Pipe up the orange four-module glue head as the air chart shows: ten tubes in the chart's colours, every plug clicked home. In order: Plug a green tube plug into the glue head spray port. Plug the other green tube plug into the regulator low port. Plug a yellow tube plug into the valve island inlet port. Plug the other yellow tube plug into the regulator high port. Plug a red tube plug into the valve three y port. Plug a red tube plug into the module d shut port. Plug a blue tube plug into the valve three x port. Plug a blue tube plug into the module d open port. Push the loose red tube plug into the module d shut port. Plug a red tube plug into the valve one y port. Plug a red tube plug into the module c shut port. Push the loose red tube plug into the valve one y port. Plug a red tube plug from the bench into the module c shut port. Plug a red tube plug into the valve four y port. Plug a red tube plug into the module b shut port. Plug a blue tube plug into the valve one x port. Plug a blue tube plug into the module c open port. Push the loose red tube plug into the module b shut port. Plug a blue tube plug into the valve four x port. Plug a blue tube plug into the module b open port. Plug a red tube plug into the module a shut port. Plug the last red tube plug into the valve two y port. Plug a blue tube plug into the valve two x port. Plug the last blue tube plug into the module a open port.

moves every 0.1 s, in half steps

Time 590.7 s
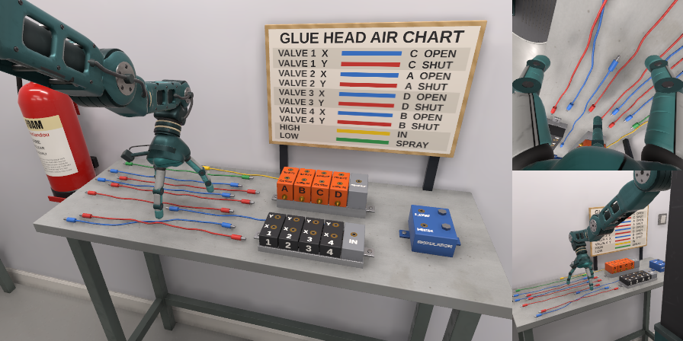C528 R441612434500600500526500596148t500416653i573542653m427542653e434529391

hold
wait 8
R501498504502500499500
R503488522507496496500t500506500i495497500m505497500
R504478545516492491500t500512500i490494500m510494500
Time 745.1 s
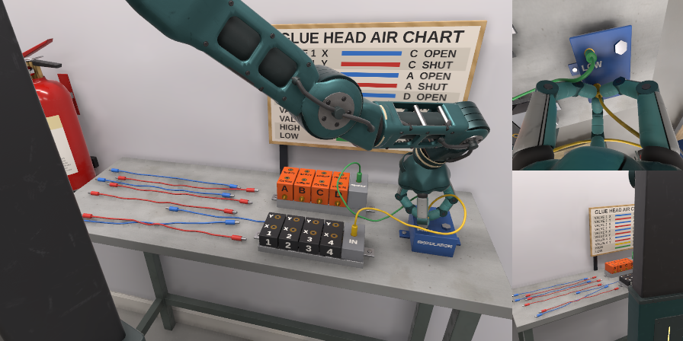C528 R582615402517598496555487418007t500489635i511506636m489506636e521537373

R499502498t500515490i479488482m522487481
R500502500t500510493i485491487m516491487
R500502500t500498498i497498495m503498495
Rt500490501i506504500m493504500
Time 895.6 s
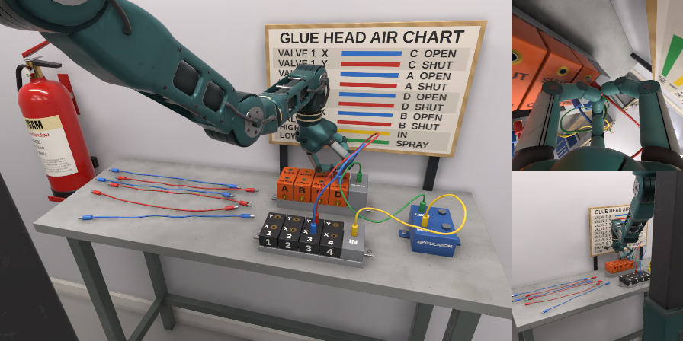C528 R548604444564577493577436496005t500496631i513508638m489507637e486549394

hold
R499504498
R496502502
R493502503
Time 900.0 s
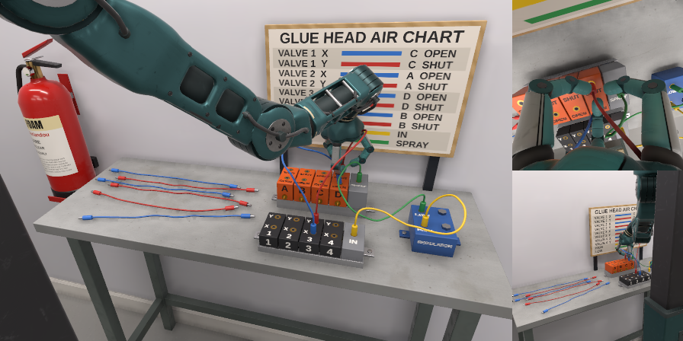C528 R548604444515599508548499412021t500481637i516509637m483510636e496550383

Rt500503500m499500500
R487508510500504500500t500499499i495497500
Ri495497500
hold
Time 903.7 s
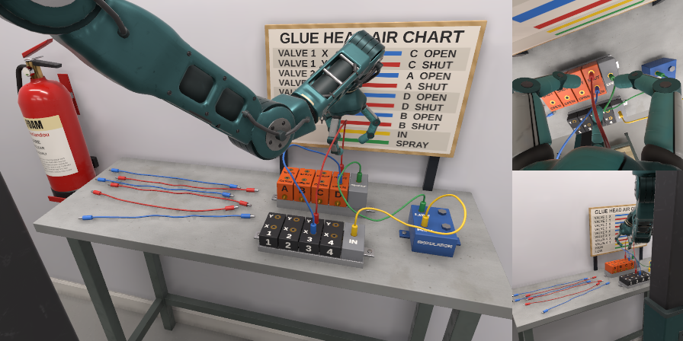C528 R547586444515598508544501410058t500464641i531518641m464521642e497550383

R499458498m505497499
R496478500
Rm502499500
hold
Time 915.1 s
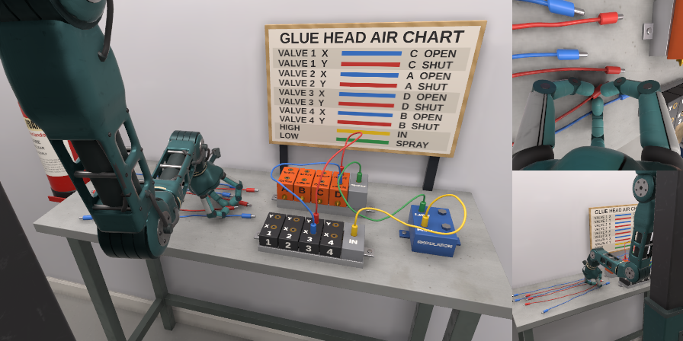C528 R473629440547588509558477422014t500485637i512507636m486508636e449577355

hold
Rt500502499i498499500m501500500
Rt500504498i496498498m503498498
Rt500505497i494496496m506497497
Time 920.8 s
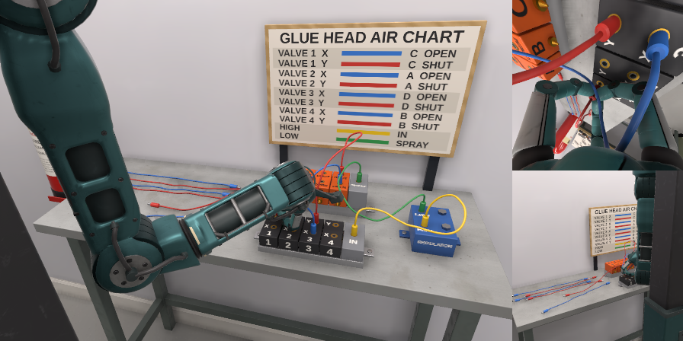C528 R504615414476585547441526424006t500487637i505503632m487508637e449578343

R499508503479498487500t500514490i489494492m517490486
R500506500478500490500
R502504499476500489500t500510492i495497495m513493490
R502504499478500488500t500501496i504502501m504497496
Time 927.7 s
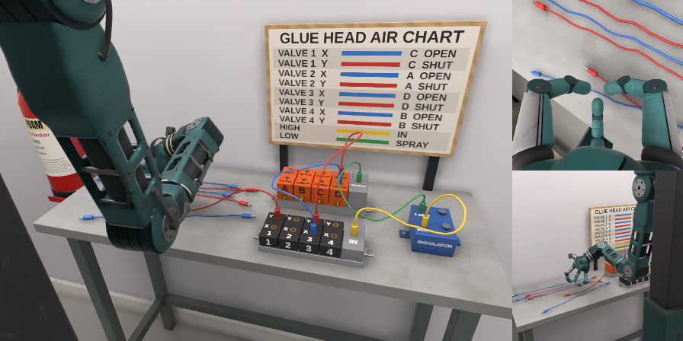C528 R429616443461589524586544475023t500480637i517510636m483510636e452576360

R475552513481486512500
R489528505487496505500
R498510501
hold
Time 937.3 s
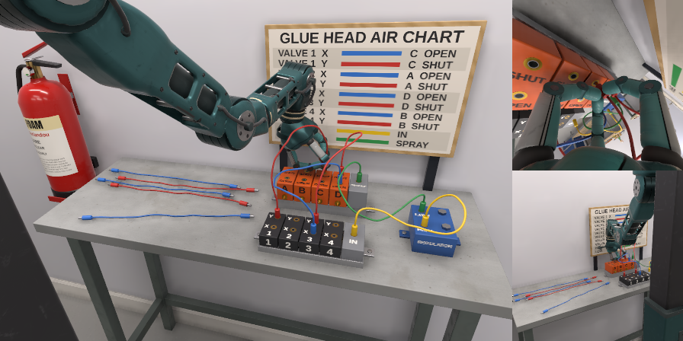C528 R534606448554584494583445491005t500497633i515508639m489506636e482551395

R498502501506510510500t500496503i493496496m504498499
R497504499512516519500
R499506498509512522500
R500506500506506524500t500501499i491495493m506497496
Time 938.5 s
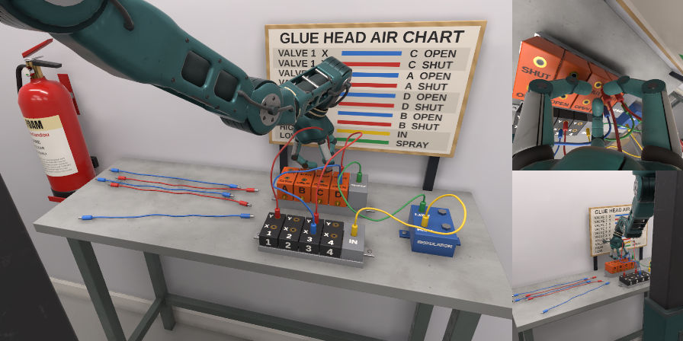C528 R534606449524597502594477476021t500482636i516509636m483510637e493544394

R506498500508502508500
R506498500508504510500
R504496500508504510500
R506496500508502508500
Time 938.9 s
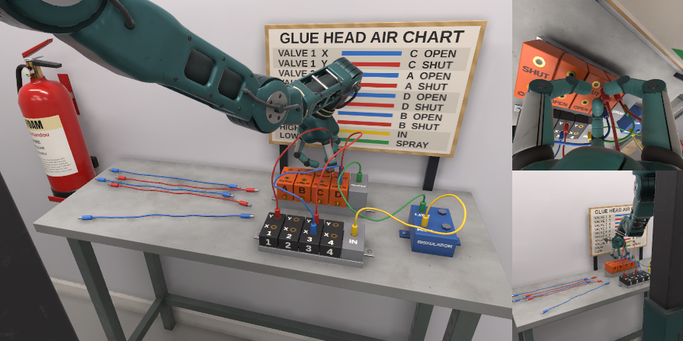C528 R535605449517598507595485473021t500481637i516509636m483510636e496543393

R502500499504502505500
hold
R500500500m501500500
Rt500504500i497498500m503498500
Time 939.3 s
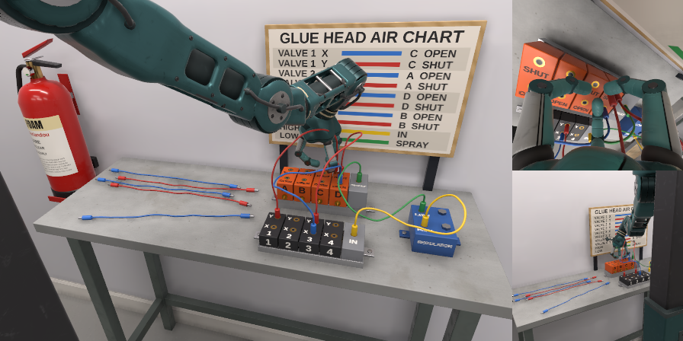C528 R535605449515598509595488472021t500481637i516509636m483510636e497542392

Rt500505500i496498500m504498500
R500500500t500505500i496498500m504498500
Rt500504500i496498500m504498500
Rt500504500i496498500m504498500
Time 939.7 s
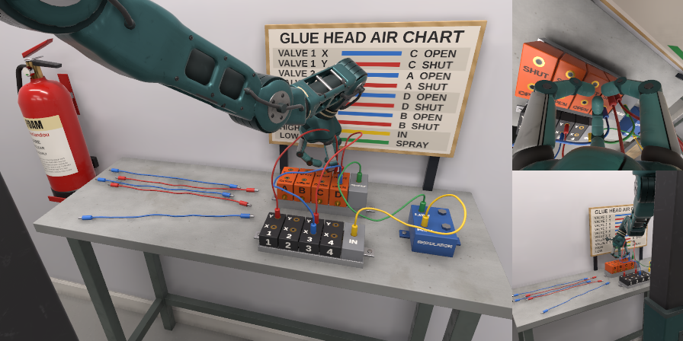C528 R535605449515598508595488472011t500487637i512507636m487507636e497542392

Rt500504500i496498500m504498500
Rt500504500i496497500m504497500
Rt500505500i496497500m504497500
Rt500505500i496497500m504497500
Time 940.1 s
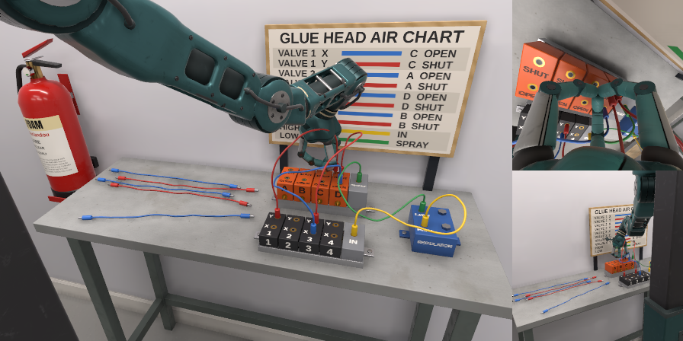C528 R535605449515598508595488472001t500492637i508505637m492505637e497542392

Rt500505500i495497500m505497500
Rt500506499i495497499m505497499
R500504500t500507498i494496498m506496498
R500510500t500503497i497498497m503498497
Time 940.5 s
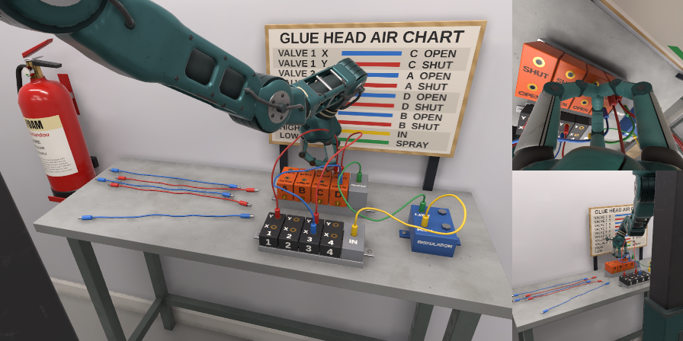C528 R535605449515598508595488472000t500493639i507504639m493504639e497542392

R500512500t500507494i491495493m508495493
R500510500t500512490i485491487m514492487
R500510500t500517487i480488481m519489482
R500510500t500516487m519489482
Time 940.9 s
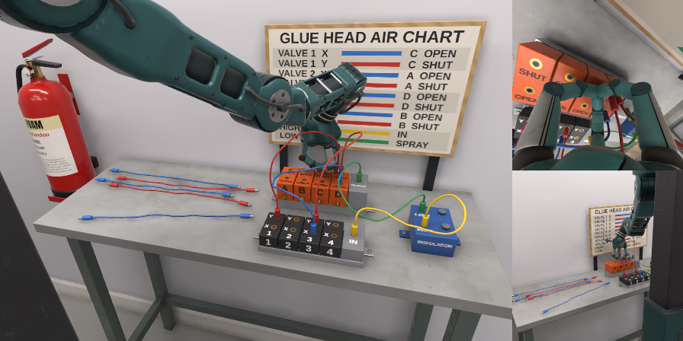C528 R535608449515598508595488472000t500494638i506503638m494504638e497542392

R500510500t500516487
R500510500i481489482
R500510500
R500510500
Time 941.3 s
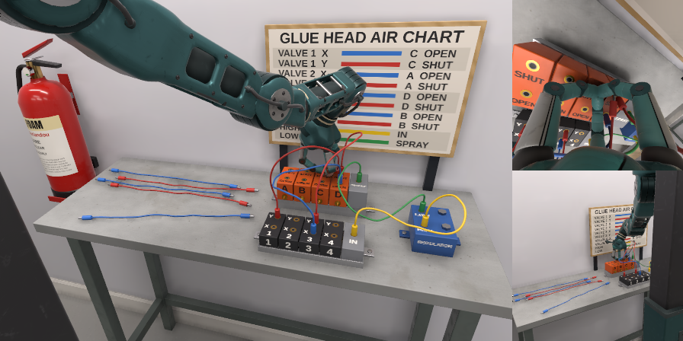C528 R535610449515598508595488472000t500494638i506503638m494503638e497541392

hold
hold
hold
hold
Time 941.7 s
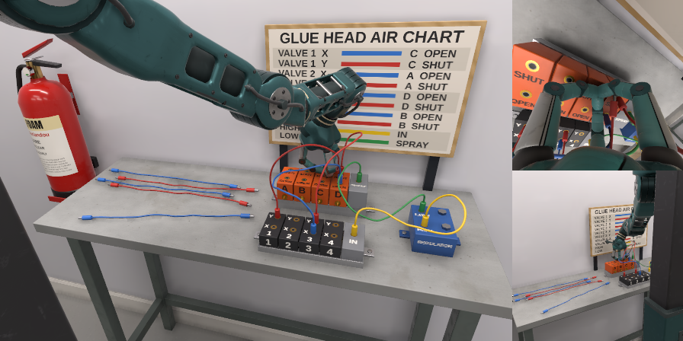C528 R535610449515598509595488472000t500494638i506503638m494503637e498541393

R500500500t500511491i485492486m515492487
R500492500t500494499i501501497m499501497
R501476502t500476503i519511503m481511503
R501460502t500471503i524514504m475514504
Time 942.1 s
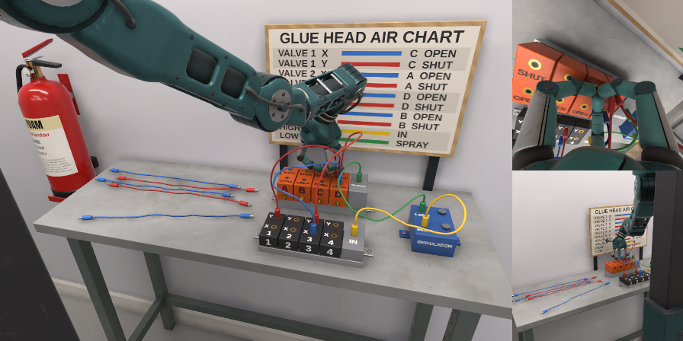C528 R536607449515598509595488472016t500481639i513508638m487508638e497542392

R500452500t500477504i522513505
R499450498t500489501i513507502m484509502
R499450498m490506500
R500456500
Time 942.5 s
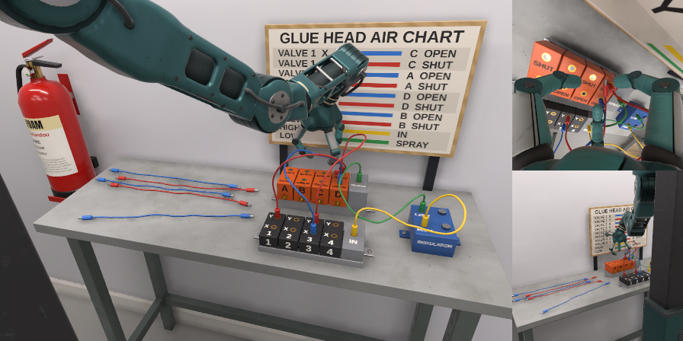C528 R535597449515598509595488472056t500465641i530518642m467519641e497542392

R500472500m501500500
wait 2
Rm502499500
hold
R501498502502500499500
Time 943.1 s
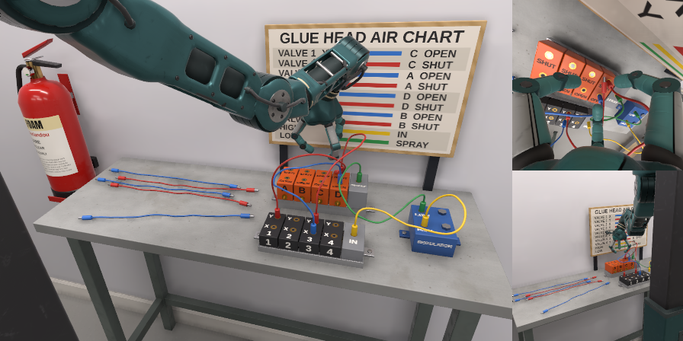C528 R535594449515598509595488472055t500464641i531518642m468518641e497542392

R500486500512502488500
R499474498526506478500
R496466495532508473500
R496456495529510477500
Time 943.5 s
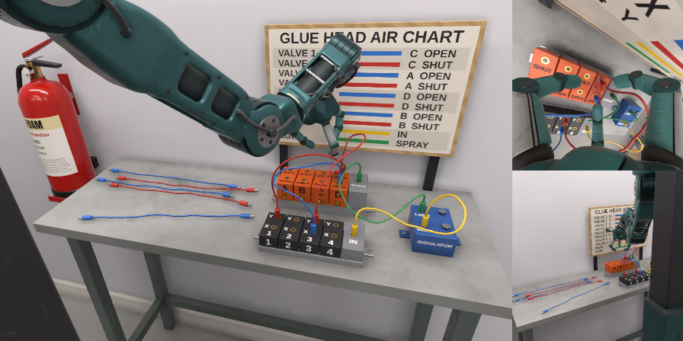C528 R536589449528593522592481466055t500464641i531518642m469518641e491552386

R496450495524510484500
R500450500517508489500
R500456500512508493500
R496464491511516500500
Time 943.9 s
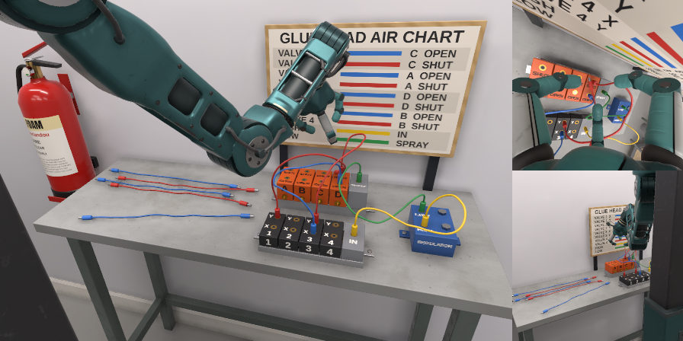C528 R535579449538587532588478458055t500464641i531518642m469518641e488557382

R489472479508526510500
R478476464508542520500
R465478452512558528500
R455482443514566533500
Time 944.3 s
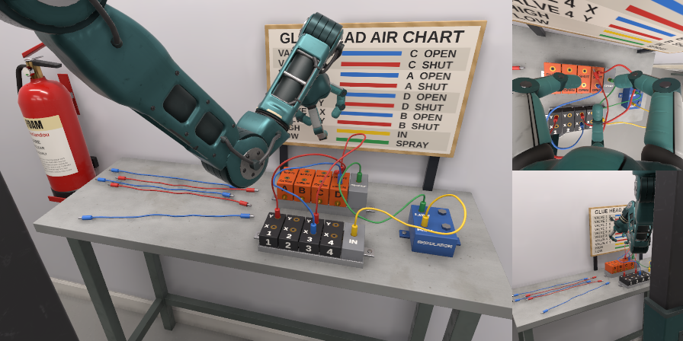C528 R531574442536589528574491433055t500464641i531518642m469518641e485561378

R449490439513568536500
R448500437512566538500
R448508437513566540500t500501499i499499498m502499498
R454514441513564540500t500505495i496498495m505497495
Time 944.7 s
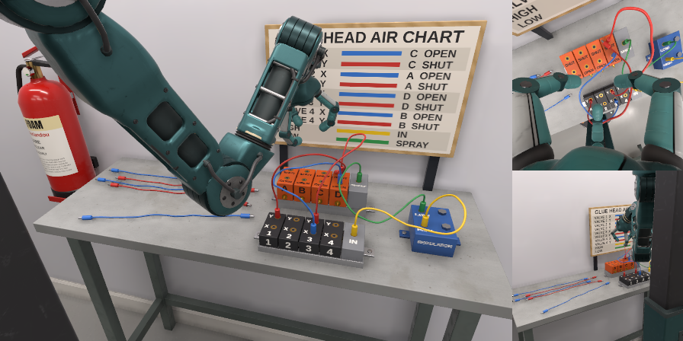C528 R521573431525594523539512409055t500464641i531518642m469518641e478568369

R461518447511564541500
R473518461508552536500i496498497m504498498
R485516476506536526500i497498499m503498499
R495510487504520514500
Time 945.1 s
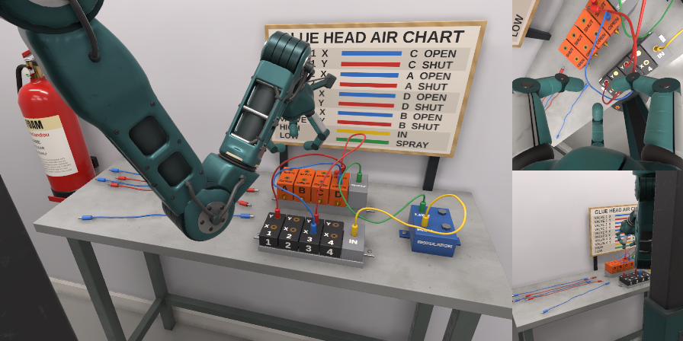C528 R514577420508597523492524403044t500469636i526515637m474515637e472573361

Rt500501501
Rt500500501
Rt500501500i495497498m505497498
Rt500502499i499500500m501500500
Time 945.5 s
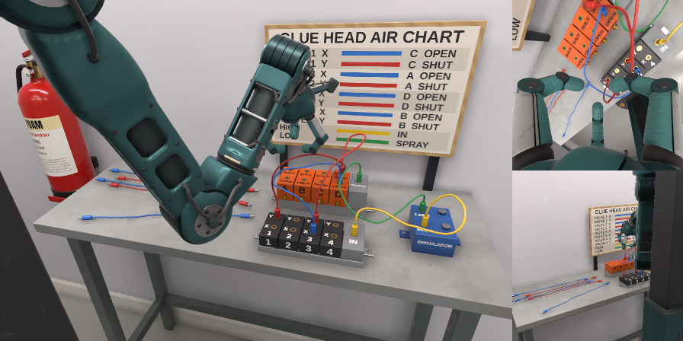C528 R513577420506597524489524404041t500470637i524514636m476514636e471573361

R498488501
R499474498i502501501m498501501
R505476487499492498500
R512488471498482494500
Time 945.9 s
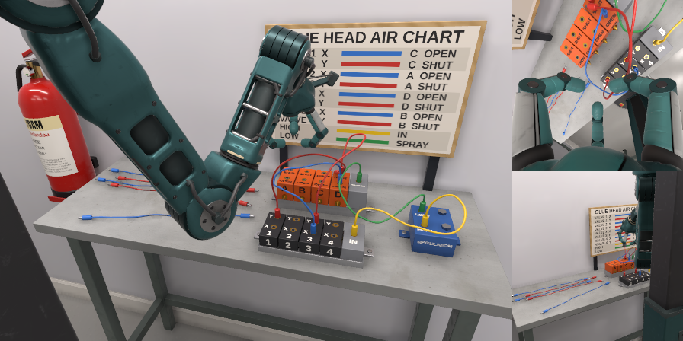C528 R513573419507597524491524403039t500472636i524514637m476514636e474572362

R514498462495476493500
R514502462498474494500
R511512474498482496500
R505526487
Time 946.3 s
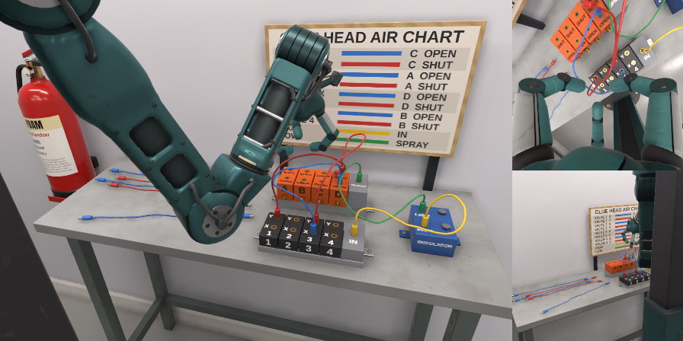C528 R516574412507597523507523403039t500472636i524514637m476514636e476572359

R501532497
R498534501
R498536501
R500538500t500502500i498499500m501499500
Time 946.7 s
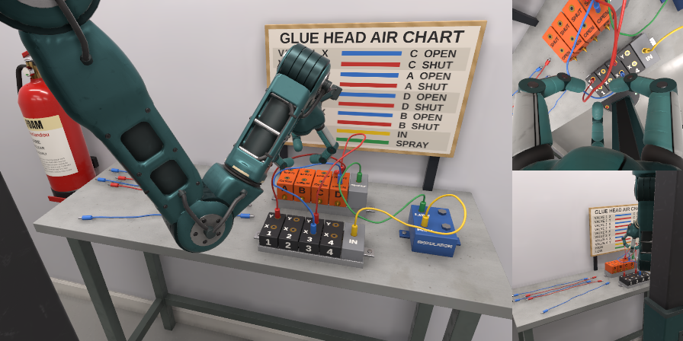C528 R516581411507597523508522403039t500472636i524514637m476514636e472574356

R502528499t500507500i493496500m506496500
Rt500512500i489494500m510494500
Rt500511500m510494500
Rt500508500i495497499m504497500
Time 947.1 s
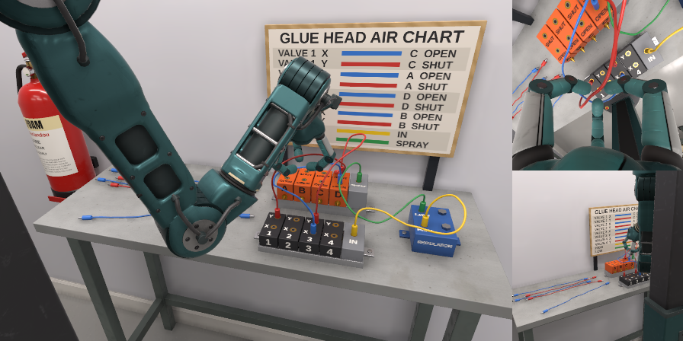C528 R516585411507597523508522403020t500482636i516509637m484509637e470574355

Rt500501501i497498500m504498500
Rt500501500i498499500
Rt500499499i497498498m503498498
Rt500501500i499499500m501499500
Rt500504500i497498500m503498500
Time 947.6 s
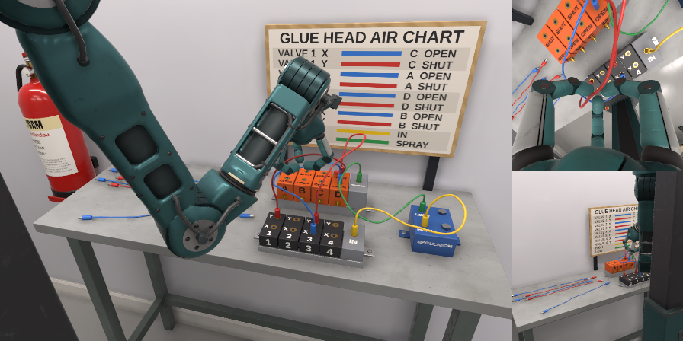C528 R516585411507597523508522403012t500484636i512507636m488507636e470574355

hold
Rt500501499i499499499m501499499
Rt500501499i497498498m503498498
Rt500499500i499500500m501500500
Rt500502500i498499499m502499499
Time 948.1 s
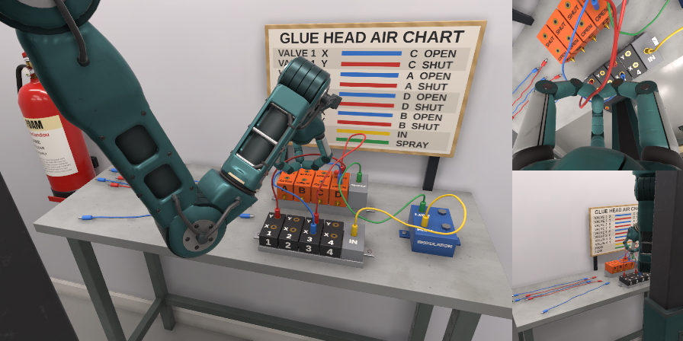C528 R516585411507597523508522403005t500488636i509505635m491505635e470574355

hold
R498498501
R489480505502496495500i499499500m501499500
R475458513506494489500t500500501i501501502m499501502
R453442526509488485500
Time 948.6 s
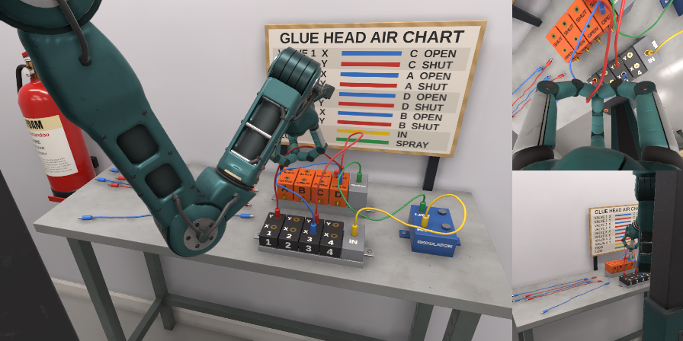C528 R513579413511596526512525404003t500489636i508505636m492505636e469574356

R430440540510480483500
R415444551507464475500
R408454556504446468500
R407468556502436464500
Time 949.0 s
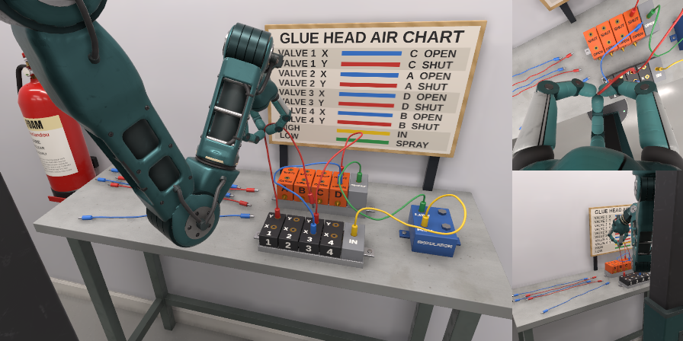C528 R496569424521592534544523413006t500489637i510506638m490506637e466574361

R404480555501432467500i500500499
R399496553498430470500
R400514551495430474500i499499498
R402536545493432477500
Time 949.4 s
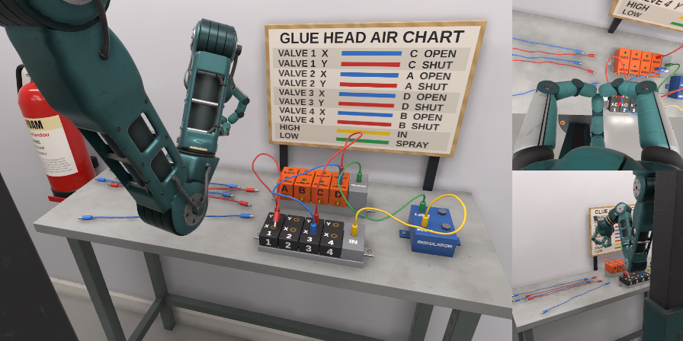C528 R475569435521587544584507446005t500489637i510506636m490506637e461574366

R409552540492434480500
R418570532489438483500
R425582527485442485500
R432590520482448488500
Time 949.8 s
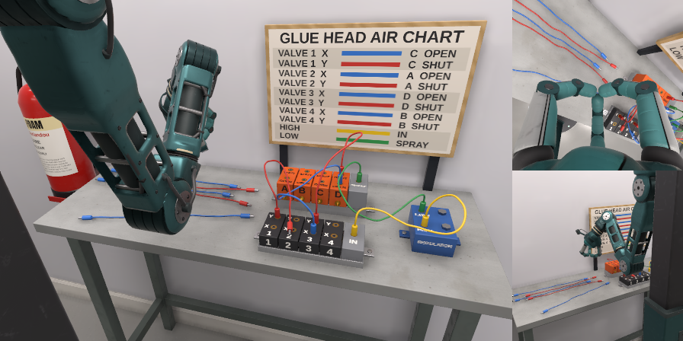C528 R458584442514589543599492486005t500489637i509505636m490506637e455574367

R438594517481452491500
R443598515482456492500
R447600513481458495500
R451602512479460496500
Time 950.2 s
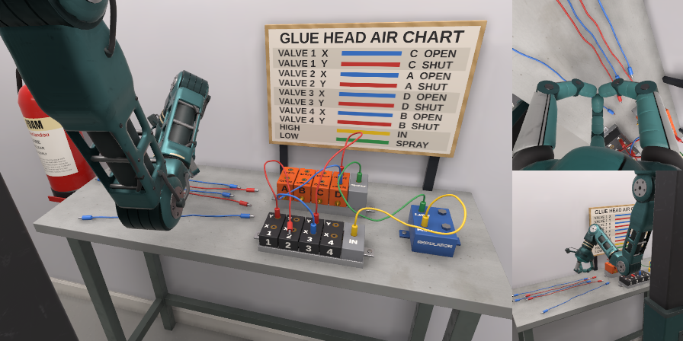C528 R446605445507594533597487519005t500489637i509505636m490506637e452574368

R451602512478464498500
R452600514472474501500
R454594515466484501500
R465572510468492502500
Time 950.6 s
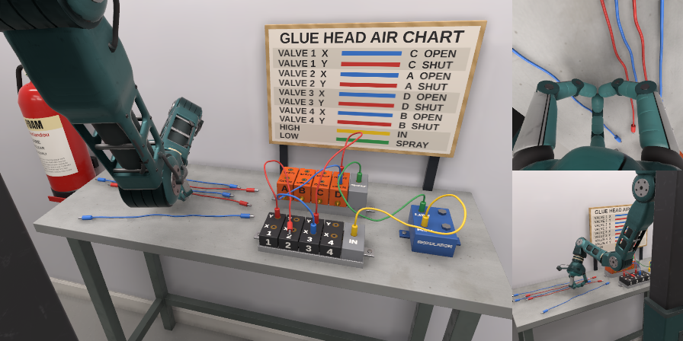C528 R436625447503599513592493538005t500489637i509505636m490506637e449570378

R479546507475496502500t500498500i501501500m499501499
R490522502t500493500i506504500m494503499
R496506500496500502500t500488500i511506500m490506500
hold
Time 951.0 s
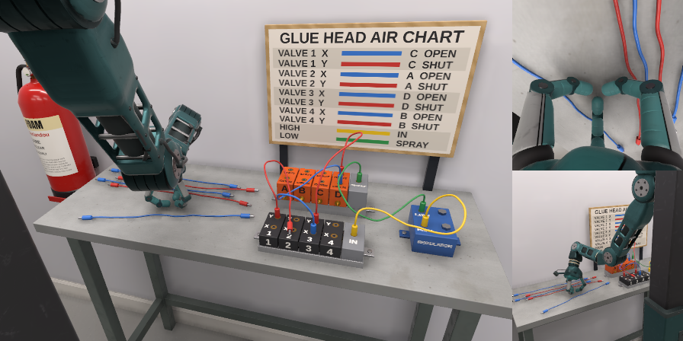C528 R434629447501600504592497539021t500481637i516509636m484509636e448567386

R502498499500500500500
hold
hold
hold
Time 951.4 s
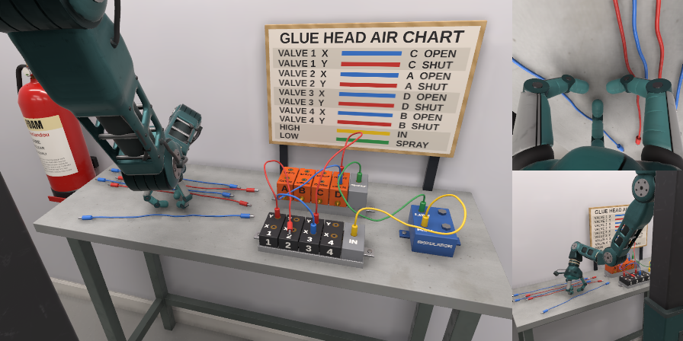C528 R434629447502600504592497539029t500477637i520512636m480511637e449567386

Rt500499500m499501500
R500488500t500494500i505503500m494503500
R500476500t500499500i501501500m499501500
R500480500t500495500i505503500m495503500
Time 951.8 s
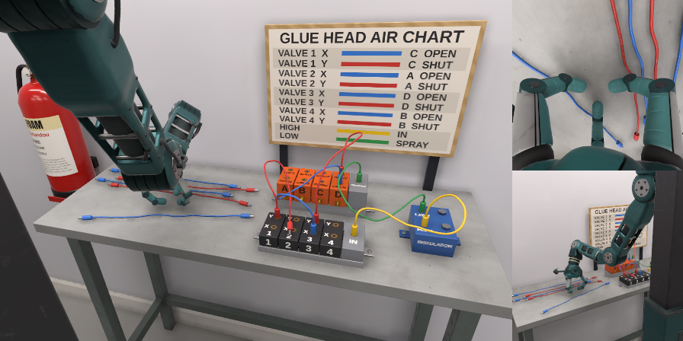C528 R434626447502600505592497539036t500474637i523513636m477513637e449567386

R499492498t500492503i508505505m492505504
R500498500t500488508i511507510m489507509
Rt500490509
Rt500495506i505503505
